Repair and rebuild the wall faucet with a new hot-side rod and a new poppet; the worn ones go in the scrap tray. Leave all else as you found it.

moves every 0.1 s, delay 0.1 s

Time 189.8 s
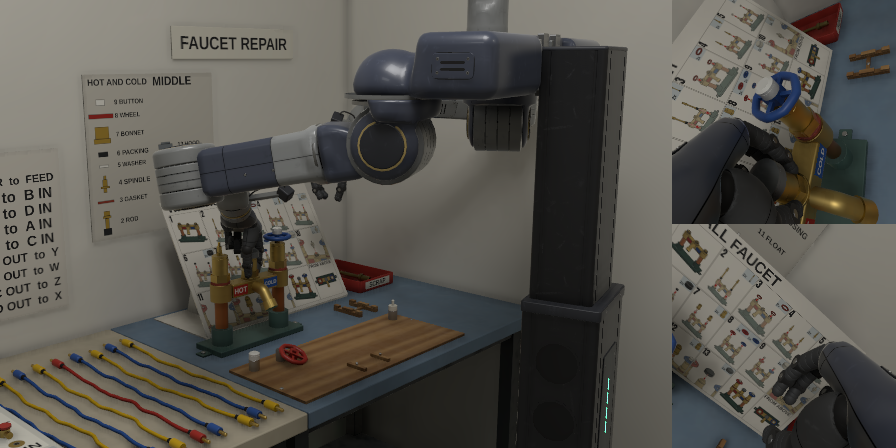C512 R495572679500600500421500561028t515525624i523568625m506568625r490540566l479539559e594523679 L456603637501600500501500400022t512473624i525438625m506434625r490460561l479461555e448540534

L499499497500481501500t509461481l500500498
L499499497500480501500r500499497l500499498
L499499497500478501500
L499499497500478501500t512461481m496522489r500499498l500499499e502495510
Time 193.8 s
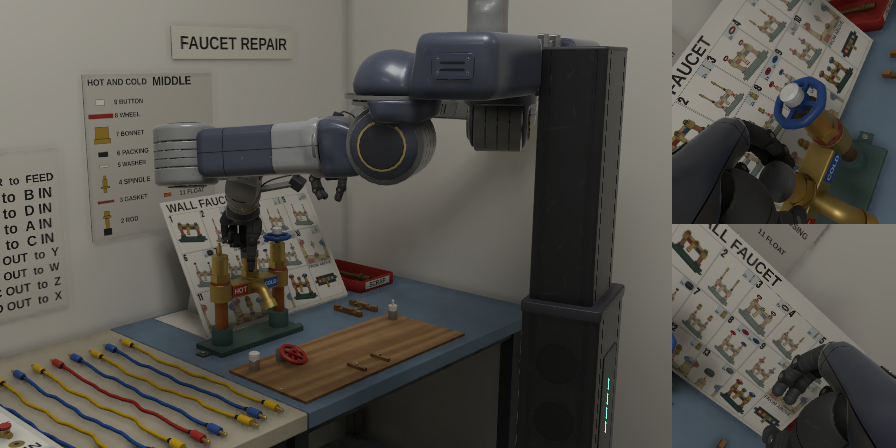C512 R495572679500600500421500561028t515525624i523568625m506568625r490540566l479539559e594523679 L456599636500600499506499400035t515479624i524428625m507428625r490459565l479461559e447537534

L500499499501521499500
L501499499501509499500
hold
hold
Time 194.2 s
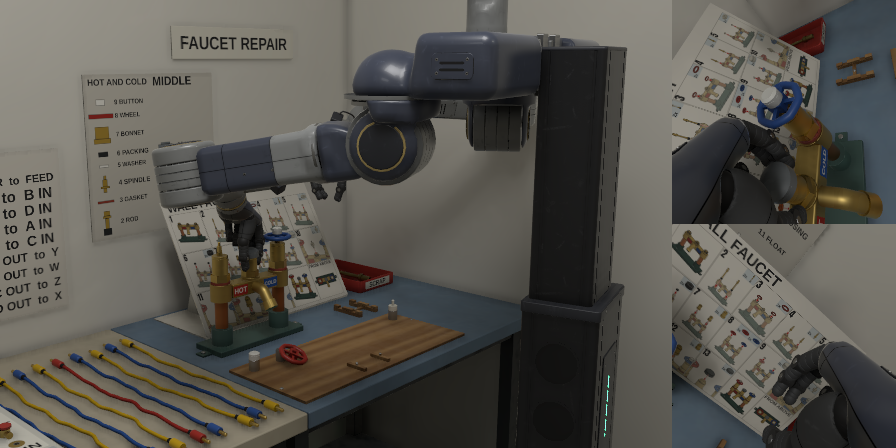C512 R495572679500600500421500561028t515525624i523568625m506568625r490540566l479539559e594523679 L456599637500600500481500402035t515479624i524428625m507428625r490459565l479461559e448541534

L500499498500499500500t500498500i500503500m500503500
Lt500496500i500505500m500504500
Li500505500m500504500
L501500499500501501500t500497500i500505500m500504500
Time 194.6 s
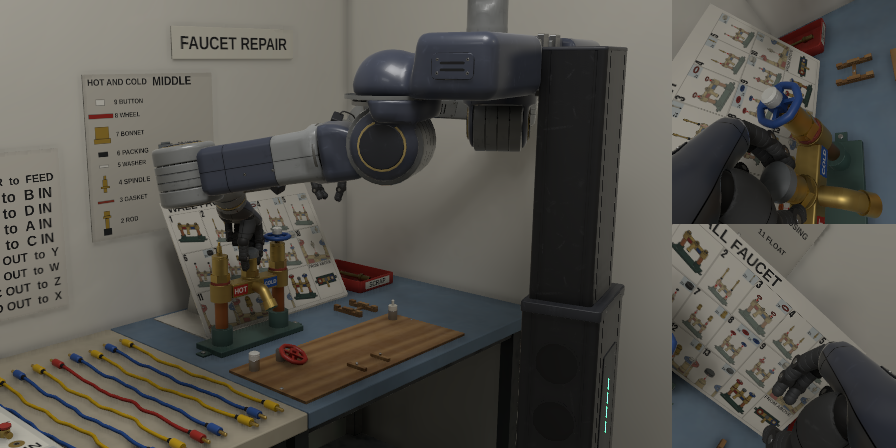C512 R495572679500600500421500561028t515525624i523568625m506568625r490540566l479539559e594523679 L456599636501600500482500402031t515477624i524431625m507431625r490459565l479461559e448541534

Lt500497500i500500499m500505500
L500499498500497500500t500497500i500499500m500502500
L500499497500485500500t500497500m500499500
L500500498500473500500i500503500m500503499
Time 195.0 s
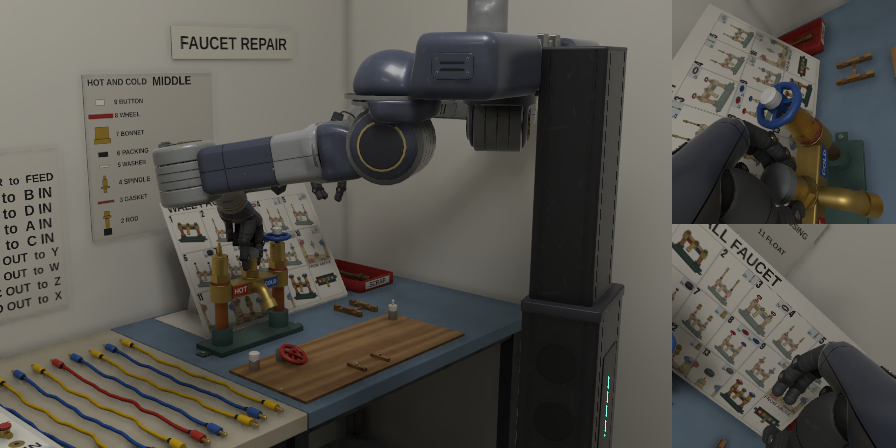C512 R495572679500600500421500561028t515525624i523568625m506568625r490540566l479539559e594523679 L456599637500600500483500402026t515474624i524433625m507434626r490459565l479461559e448540534

L501499498500467500500t501489497i499508498m499508497r500500498l500500498
L502499499500465500500t502482494i498512497m499513495r500500497
L501499499500464500500t503481494l501500497
L501499498501462500500t503480494i498512497m500512496r500500497
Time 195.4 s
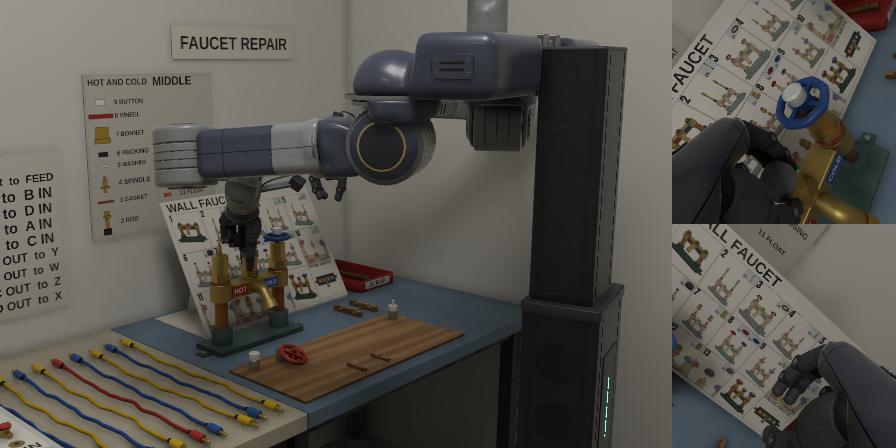C512 R495572679500600500421500561028t515525624i523568625m506568625r490540566l479539559e594523679 L456599637500600499534499406022t515471624i524434625m506435625r490459563l479461558e448533537

L501499498501456500500r500500497l501499498e510498529
L500499499500450500500l500500498
L500499499500446500500r500500497l500500498e522504545
L500499499500444500500
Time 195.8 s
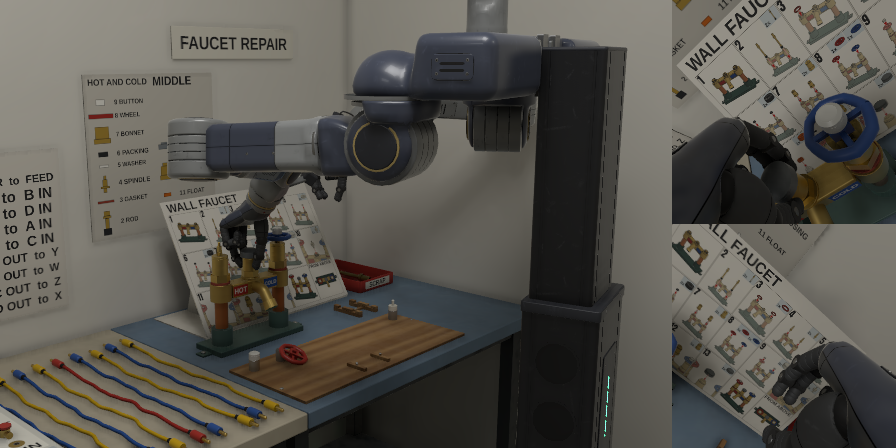C512 R495572679500600500421500561028t515525624i523568625m506568625r490540566l479539559e594523679 L456599637500600500580500440021t515471624i524434625m506436625r490459561l479460555e451533546

L500499499500444500500r500499497l500499498e532506546
L500499498499446500500
L500499498499463500500
L500499498500485500500t502479493i499510497r500499499l500499498
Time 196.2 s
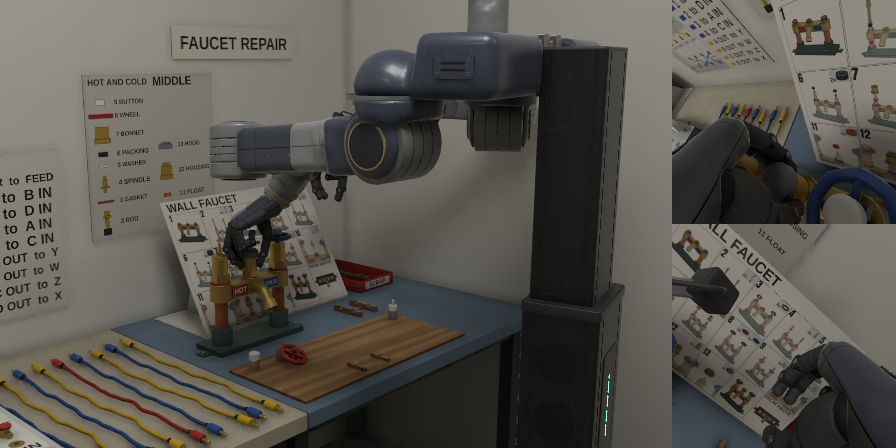C512 R495572679500600500421500561028t515525624i523568625m506568625r490540566l479539559e594523679 L456599637500600500597500525021t515472624i524435625m506436625r490459557l479459553e466537568

Lt502480494i499509497m499510496
Lt502486496i499506498m499507497r499499499
Lt502488497m500506498
Lt500495499i499502500m500503499r500499500
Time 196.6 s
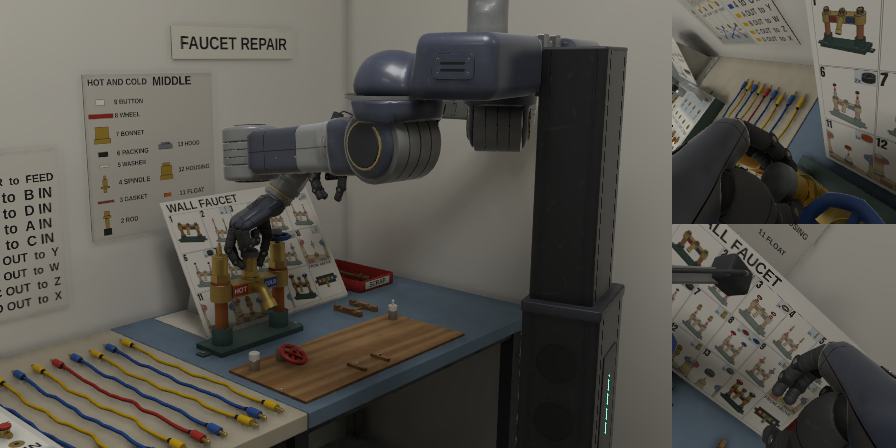C512 R495572678500600500421500561028t515525624i523568625m506568625r490540566l479539559e594523679 L456599637500600501595500530022t515472624i524435625m506436625r490458556l478459551e467537568

Lt499500500i500499500m501500500r501500500
L500499498500514500500t500501500i500498500m500498500
L500499498500533500500t500502500i500497500m500497500e478493477
L500499498500544500500t500503500i500496500m500496500
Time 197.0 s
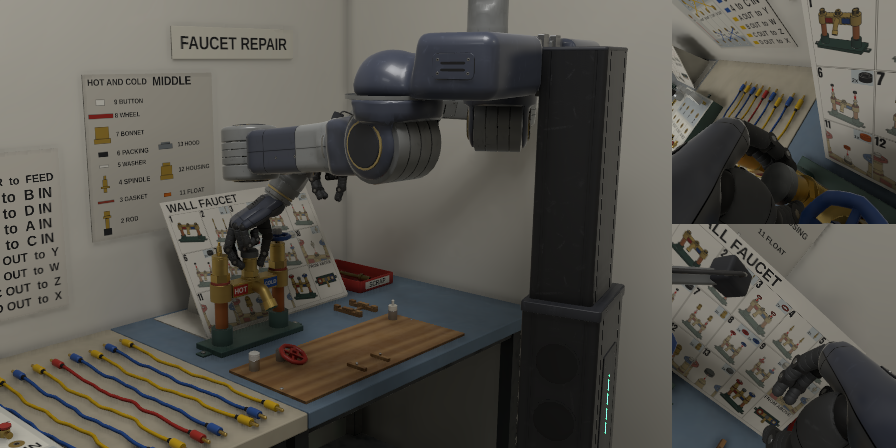C512 R495572679500600500421500561028t515525624i523568625m506568625r490540566l479539559e594523679 L456599637500600500599500516026t515475624i524433625m506434626r491457556l478459551e462536563

L500500498500546500500t500504500m500495500r500501504l501502502e473493463
L501500499500546500500r499501504l500502505
L502499499500546500500t500501500i500499500r500503504l500501504e479494462
L502499499501546499500r500501505l500501503
